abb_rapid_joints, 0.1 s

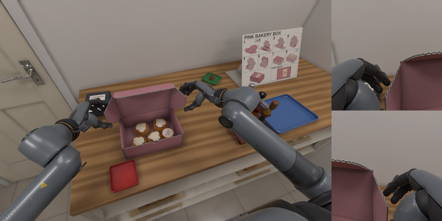R joints -10 48 -4 133 41 -43 49, 535 -226 1043, 31 57 -76, 95 -13 29, 63, tips 17 8 124, 27 89 124, 6 86 125, -16 86 121. L joints 8 44 -32 133 8 -52 78, 536 80 1047, 31 -57 -76, -95 -13 -29, 63, tips 17 -8 124, 27 -89 124, 6 -86 124, -16 -86 121. Torso joints 712. Base. Head -17 47. Camera 126 -23 1466, 65 -19 -73, -29 -96 0
T_ROB_R: MoveAbsJ [-9.9,48.3,-3.6,133.0,40.9,-42.7,49.3], vmax, fine, tool0;
T_ROB_R: g_MoveTo 63.4;
T_ROB_R: Set_thumb [16.8,7.8,123.6];
T_ROB_R: Set_index [27.5,89.3,124.4];
T_ROB_R: Set_middle [5.6,86.0,124.9];
T_ROB_R: Set_ring [-16.1,86.1,121.2];
T_ROB_L: MoveAbsJ [8.0,44.3,-32.4,133.0,8.3,-51.9,78.0], vmax, fine, tool0;
T_ROB_L: g_MoveTo 63.0;
T_ROB_L: Set_thumb [16.9,-7.9,123.8];
T_ROB_L: Set_index [27.4,-88.9,124.4];
T_ROB_L: Set_middle [5.6,-85.8,124.4];
T_ROB_L: Set_ring [-16.1,-86.2,121.2];
Set_torso [712.1];
Set_base [0.0,0.0,0.0];
Set_head [-16.6,47.2];

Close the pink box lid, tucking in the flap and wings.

T_ROB_R: MoveAbsJ [-8.5,59.4,-0.4,128.0,63.3,-36.4,35.3], vmax, fine, tool0;
T_ROB_R: g_MoveTo 62.8;
T_ROB_R: Set_thumb [16.9,6.9,123.6];
T_ROB_R: Set_index [27.4,86.4,124.7];
T_ROB_R: Set_middle [5.6,86.7,124.9];
T_ROB_R: Set_ring [-16.1,86.7,121.1];
T_ROB_L: MoveAbsJ [9.8,54.7,-28.9,131.6,25.1,-41.7,69.2], vmax, fine, tool0;
T_ROB_L: g_MoveTo 62.9;
T_ROB_L: Set_thumb [17.0,-7.6,123.7];
T_ROB_L: Set_index [27.3,-86.6,124.7];
T_ROB_L: Set_middle [5.6,-85.8,124.3];
T_ROB_L: Set_ring [-16.0,-86.2,121.2];
Set_base [0.1,0.0,0.0];
Set_head [-16.5,47.2];
